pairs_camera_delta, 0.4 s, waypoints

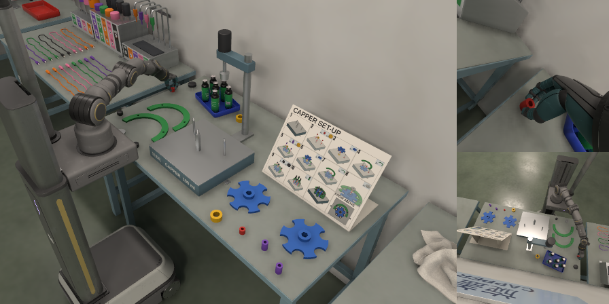R -296 -336 2081, 5 72 70, 62 -57 54, 14, tips 13 26 104, 21 53 105, 5 53 105. Base. Camera 1082, 1 -77 -63

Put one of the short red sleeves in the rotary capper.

position x=+46 y=+35 z=-142 rotation rx=-0.6 ry=+22.8 rz=+18.6 grip=-14 thumb thumb_x=+2 thumb_y=+16 thumb_z=-6 index index_x=-2 index_y=-9 index_z=-3 middle middle_x=+0 middle_y=-8 middle_z=-3 | base forward=+0 left=+0 turn_left=+0.0
